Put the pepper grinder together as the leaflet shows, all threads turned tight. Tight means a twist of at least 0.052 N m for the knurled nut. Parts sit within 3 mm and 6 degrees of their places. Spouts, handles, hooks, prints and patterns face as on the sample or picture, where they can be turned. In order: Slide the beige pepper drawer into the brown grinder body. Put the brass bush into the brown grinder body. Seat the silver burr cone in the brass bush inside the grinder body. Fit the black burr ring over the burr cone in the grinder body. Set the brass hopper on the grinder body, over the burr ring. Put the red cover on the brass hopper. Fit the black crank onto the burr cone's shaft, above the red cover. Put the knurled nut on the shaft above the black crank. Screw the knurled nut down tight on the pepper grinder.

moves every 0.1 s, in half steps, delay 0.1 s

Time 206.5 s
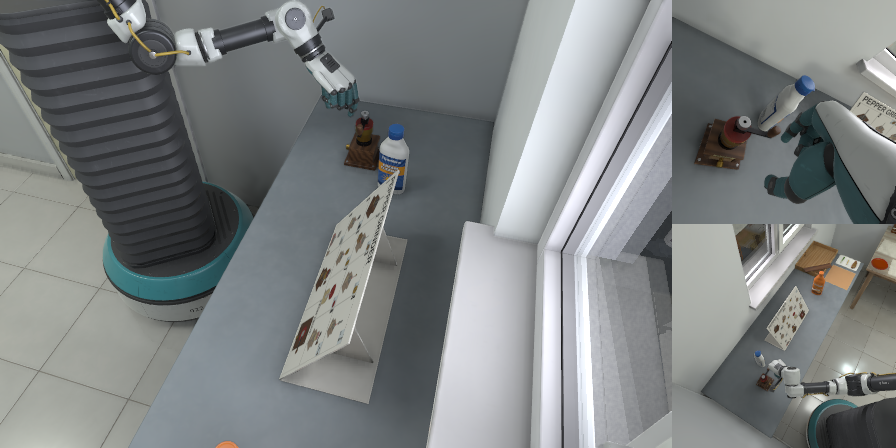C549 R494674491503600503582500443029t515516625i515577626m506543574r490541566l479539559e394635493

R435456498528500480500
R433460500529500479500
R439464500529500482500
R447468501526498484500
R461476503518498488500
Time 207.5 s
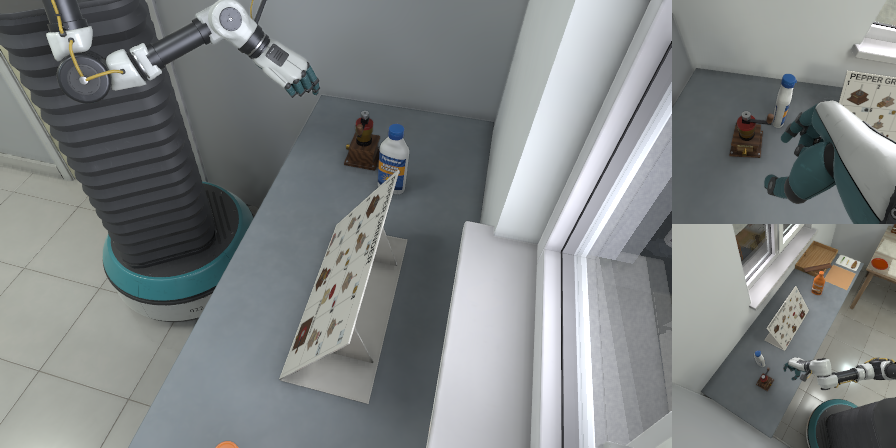C549 R474661492524590535582500443029t515516625i515577626m506543574r490541566l479539559e366636467

hold
hold
hold
hold
hold
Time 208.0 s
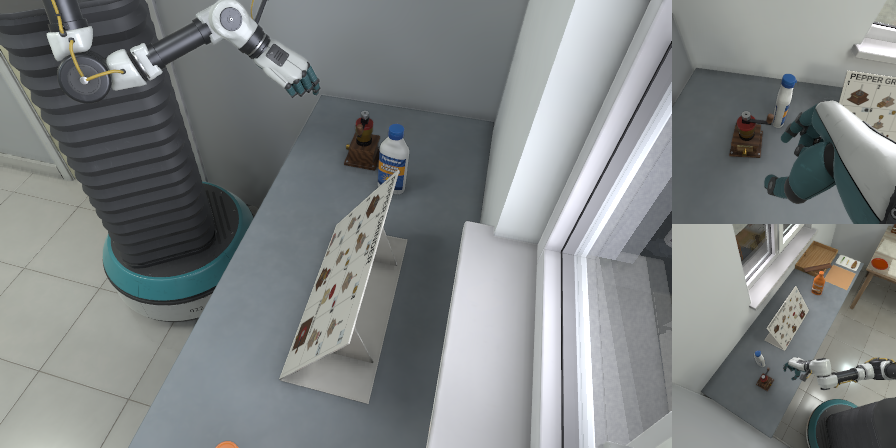C549 R474661492524591535582500443029t515516625i515577626m506543574r490541566l479539559e366636467

hold
hold
hold
hold
hold
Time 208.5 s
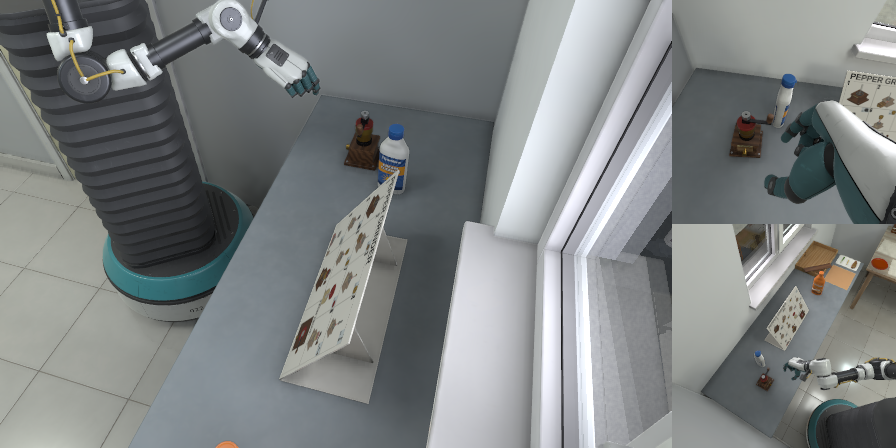C549 R474661492524591535582500443029t515516625i515577626m506543574r490541566l479539559e366636467

done
